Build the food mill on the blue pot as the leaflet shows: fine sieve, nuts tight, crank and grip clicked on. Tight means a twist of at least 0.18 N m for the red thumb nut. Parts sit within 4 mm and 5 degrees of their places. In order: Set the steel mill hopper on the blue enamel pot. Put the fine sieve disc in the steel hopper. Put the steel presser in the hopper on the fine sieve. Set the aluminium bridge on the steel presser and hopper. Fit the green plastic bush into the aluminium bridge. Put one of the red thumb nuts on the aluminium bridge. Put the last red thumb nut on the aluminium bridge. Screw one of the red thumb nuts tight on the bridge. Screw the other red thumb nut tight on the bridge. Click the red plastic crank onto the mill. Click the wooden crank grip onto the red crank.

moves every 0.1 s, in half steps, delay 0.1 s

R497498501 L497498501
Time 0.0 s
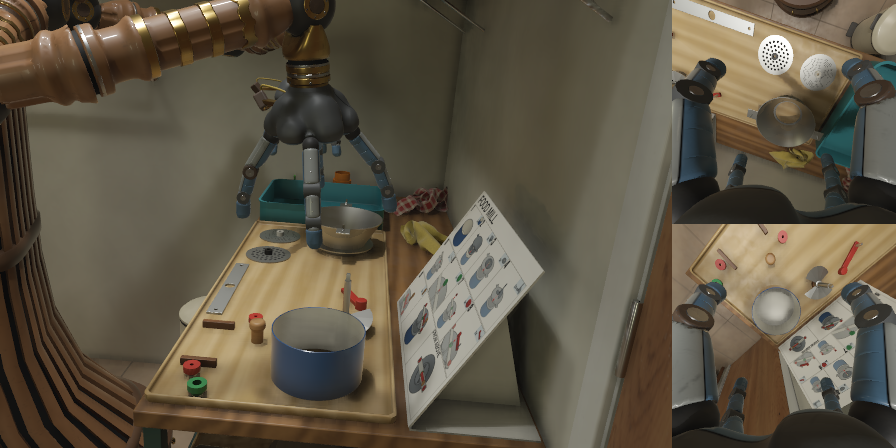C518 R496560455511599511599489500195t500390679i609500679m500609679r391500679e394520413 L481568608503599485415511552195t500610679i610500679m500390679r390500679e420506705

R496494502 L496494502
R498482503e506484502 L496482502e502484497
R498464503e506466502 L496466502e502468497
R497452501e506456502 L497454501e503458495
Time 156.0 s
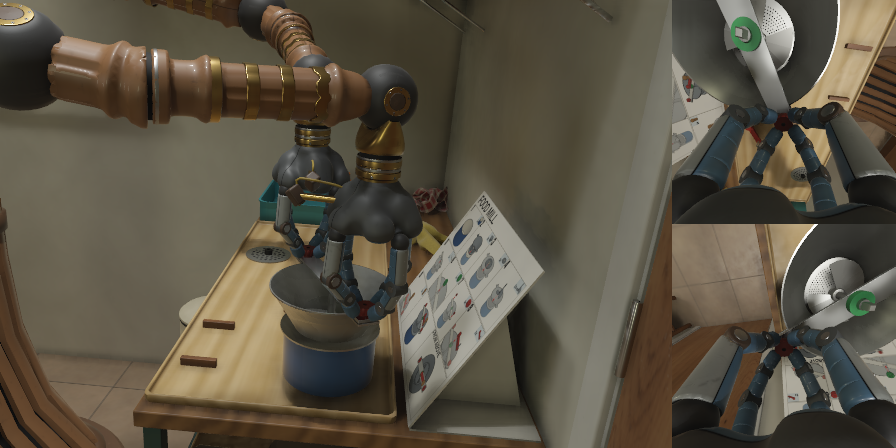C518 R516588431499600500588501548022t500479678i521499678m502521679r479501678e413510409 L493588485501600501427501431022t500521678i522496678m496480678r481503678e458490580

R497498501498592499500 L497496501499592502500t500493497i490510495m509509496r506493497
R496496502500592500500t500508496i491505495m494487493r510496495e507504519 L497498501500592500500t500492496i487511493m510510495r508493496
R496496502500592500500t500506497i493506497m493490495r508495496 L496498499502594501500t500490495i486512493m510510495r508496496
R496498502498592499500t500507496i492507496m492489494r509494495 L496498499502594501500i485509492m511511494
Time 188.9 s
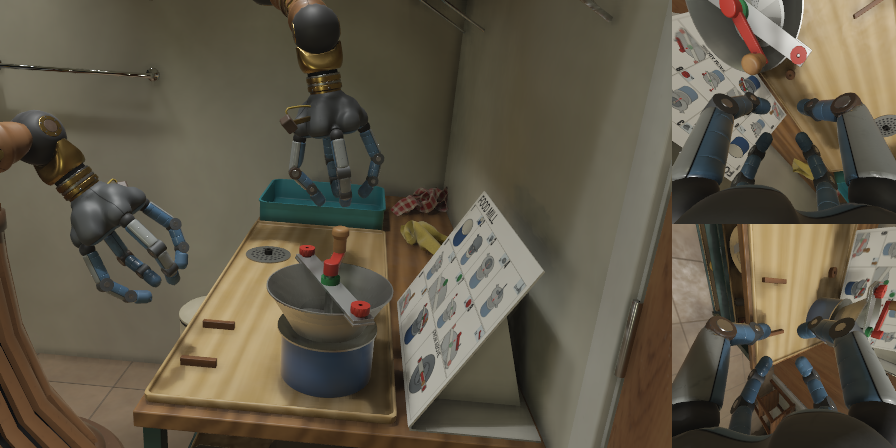C518 R434598467562578505557459429059t500461679i539500679m500540679r460500679e341539372 L507567502524597497404523484059t500539679i540500679m500460679r461501679e458472597

L494528602495492475500
L494530602493492474500e462520600
L493532601493494474500e456532598
L494536599492494476500e452540590
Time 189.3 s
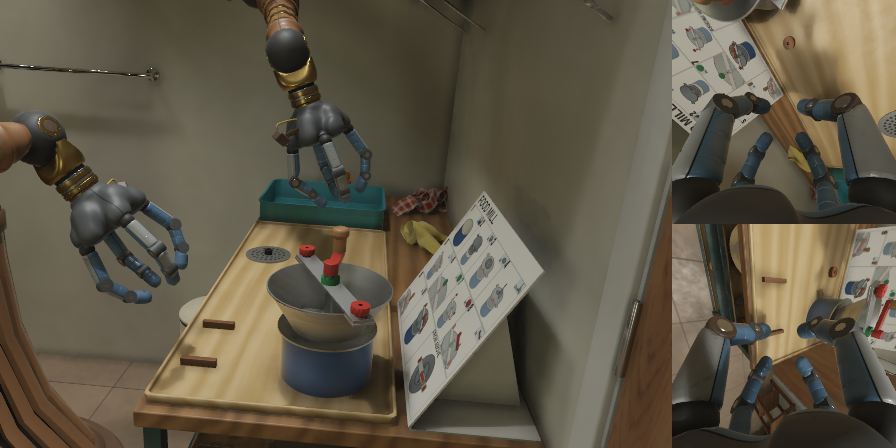C518 R434599467562578505557459429059t500461679i539500679m500540679r460500679e341539372 L506573524542590494411540477059t500539679i540500679m500460679r461501679e451473620

L497534599492492476500e444544590
L494534595492492476500
L493532579494494477500
L494532559493496481500
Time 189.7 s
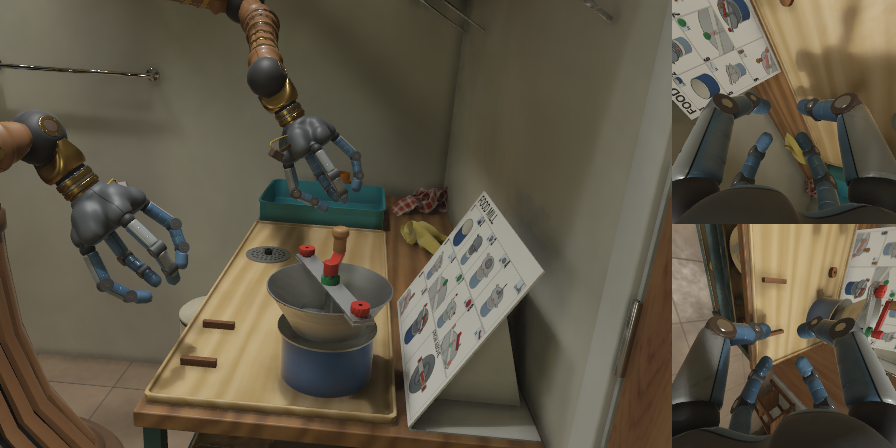C518 R434598467562578505557459429059t500461679i539500679m500540679r460500679e341538372 L506581546558581492421554470059t500539679i540500679m500460679r461501679e439482641

L496528535496498488500
L496520517498498492500
L498510503
hold
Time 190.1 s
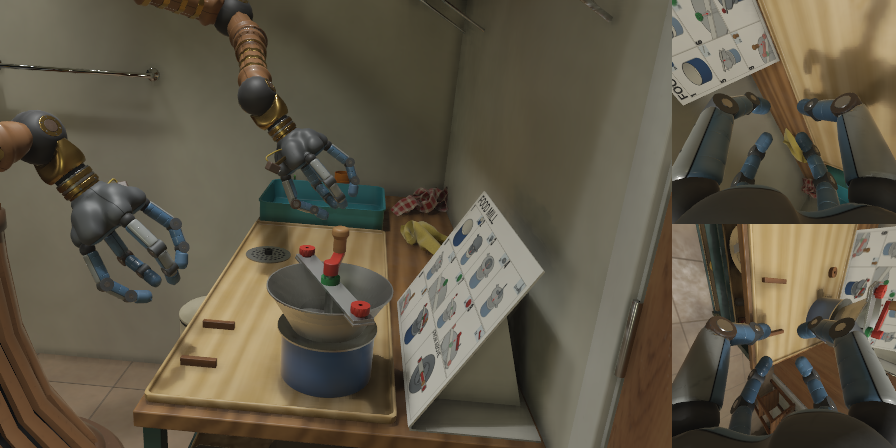C518 R434598467562578504557459429059t500461679i539500679m500540679r460500679e341538372 L506586552565575490427559467059t500539679i540500679m500460679r461501679e430490649

hold
hold
hold
hold
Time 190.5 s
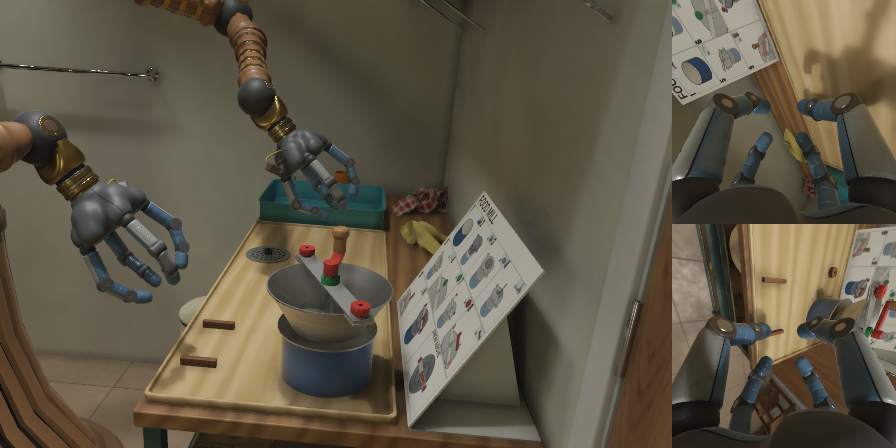C518 R434598467562578504557459429059t500461679i539500679m500540679r460500679e341539372 L506586552565575490427559467059t500539679i540500679m500460679r461501679e430491649

hold
hold
hold
hold
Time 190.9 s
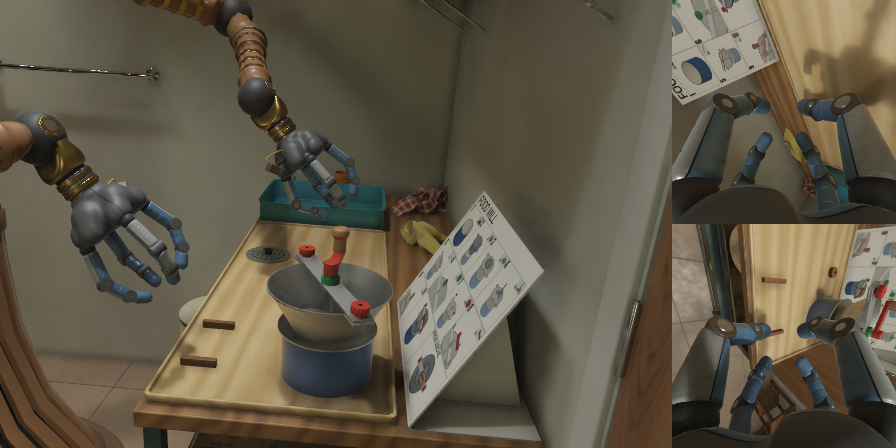C518 R434598467562578504557459429059t500461679i539500679m500540679r460500679e341539372 L506586552565575490427559467059t500539679i540500679m500460679r461501679e430491649

done
